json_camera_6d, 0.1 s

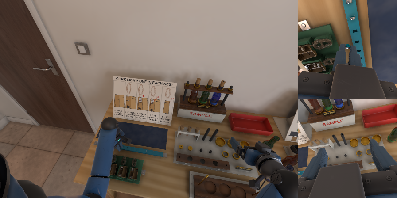R 399 184 600, 15 -20 97, 98 13 -12, 94. L -172 279 845, 5 70 71, 57 -60 56, 11. Base. Camera 866, 0 -68 -73
{"right": {"position": [0.399, 0.184, 0.600], "rotation": [0.105, -0.972, -0.212, 0.983, 0.133, -0.123], "gripper": 0.094}, "left": {"position": [-0.172, 0.279, 0.845], "rotation": [-0.818, -0.376, 0.435, 0.572, -0.603, 0.556], "gripper": 0.011}, "base": [0.000, 0.000, 0.000]}

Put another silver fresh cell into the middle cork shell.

{"right": {"position": [0.399, 0.184, 0.599], "rotation": [0.105, -0.972, -0.212, 0.983, 0.133, -0.123], "gripper": 0.094}, "left": {"position": [-0.162, 0.296, 0.827], "rotation": [-0.544, -0.581, 0.606, 0.839, -0.399, 0.371], "gripper": 0.009}, "base": [0.000, 0.000, 0.000]}
